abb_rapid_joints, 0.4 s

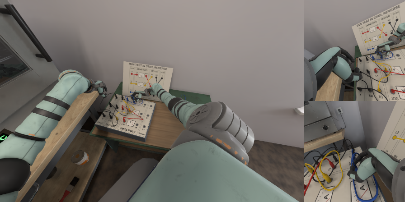R joints 31 36 1 36 131 -84 -5, 524 -351 106, -6 88 -46, 100 6 -2, 0, tips 16 30 90, 16 44 91, 6 37 54. L joints 75 1 -46 61 70 -75 57, 528 -191 289, -16 -26 -95, -85 53 0, 11, tips 14 -22 90, 14 -57 92, 6 -36 62. Torso joints 297. Base. Head -46 46. Camera 84 -59 698, 43 -50 -75, -72 -69 5
T_ROB_R: MoveAbsJ [31.2,36.1,1.3,36.1,131.4,-83.9,-4.9], vmax, fine, tool0;
T_ROB_R: g_MoveTo 0.0;
T_ROB_R: Set_thumb [16.4,30.0,89.7];
T_ROB_R: Set_index [16.4,44.0,90.6];
T_ROB_R: Set_middle [5.5,37.2,54.2];
T_ROB_L: MoveAbsJ [75.2,1.2,-45.7,60.6,69.6,-75.0,57.0], vmax, fine, tool0;
T_ROB_L: g_MoveTo 11.4;
T_ROB_L: Set_thumb [14.1,-22.5,90.3];
T_ROB_L: Set_index [14.3,-56.5,91.5];
T_ROB_L: Set_middle [5.5,-36.5,62.5];
Set_torso [297.0];
Set_base [0.0,0.0,0.0];
Set_head [-46.4,46.0];

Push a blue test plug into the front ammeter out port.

T_ROB_R: MoveAbsJ [31.6,36.1,1.4,35.4,131.5,-84.3,-5.0], vmax, fine, tool0;
T_ROB_R: g_MoveTo 0.2;
T_ROB_R: Set_thumb [14.6,32.1,89.1];
T_ROB_R: Set_index [16.4,43.2,90.3];
T_ROB_R: Set_middle [5.5,37.3,55.2];
T_ROB_L: MoveAbsJ [75.3,1.2,-45.7,60.6,69.6,-75.0,56.9], vmax, fine, tool0;
T_ROB_L: g_MoveTo 11.3;
T_ROB_L: Set_thumb [14.5,-22.1,90.0];
T_ROB_L: Set_index [13.9,-56.4,91.5];
T_ROB_L: Set_middle [5.5,-36.5,62.6];
Set_head [-46.3,45.9];
